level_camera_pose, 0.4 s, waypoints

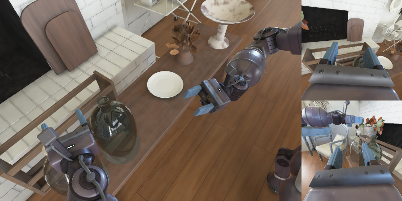R 103 484 358, -86 -21 -46, -42 -21 88, 54. L -233 403 245, -51 2 86, 86 6 51, 70. Camera 839, -5 79 61, 100 6 0
R526621340414479454458479588054 L442601311449502586586506551070

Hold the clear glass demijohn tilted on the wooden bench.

R498622314416494447449480584054 L426618299484512598599501516070
